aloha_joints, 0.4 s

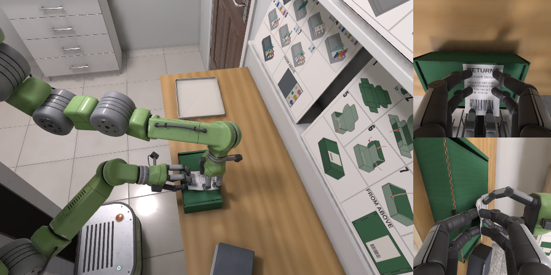R joints -43 -37 59 78 -32 -66 73, 530 0 95, 91 -3 -42, 42 0 91, 0, tips 19 -11 142, 18 1 139, -18 3 140, -18 -8 142. L joints -20 41 47 6 46 -124 152, 598 -3 85, -13 1 -99, -3 -100 0, 35, tips 18 26 147, 18 -25 147, -18 -26 147, -18 27 147. Torso joints 630. Base. Camera 489 -375 862, 14 57 -81, 98 -19 4
[-0.352, 0.707, 0.815, 0.098, 0.795, -2.167, 2.655, 0.28, 0.018, 0.026, 0.147, 0.018, -0.025, 0.147, -0.018, -0.026, 0.147, -0.018, 0.027, 0.147, -0.748, -0.647, 1.037, 1.369, -0.556, -1.157, 1.282, 0.00, 0.019, -0.011, 0.142, 0.018, 0.001, 0.139, -0.018, 0.003, 0.140, -0.018, -0.008, 0.142, 0.630, 0.000, 0.000, 0.000]

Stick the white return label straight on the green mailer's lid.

[-0.349, 0.714, 0.787, 0.099, 0.792, -2.155, 2.644, 0.31, 0.019, 0.027, 0.147, 0.018, -0.027, 0.148, -0.018, -0.027, 0.147, -0.018, 0.026, 0.146, -0.749, -0.668, 1.069, 1.364, -0.557, -1.157, 1.045, 0.09, 0.018, -0.019, 0.145, 0.018, 0.011, 0.144, -0.018, 0.010, 0.143, -0.018, -0.010, 0.143, 0.630, 0.000, 0.000, 0.000]
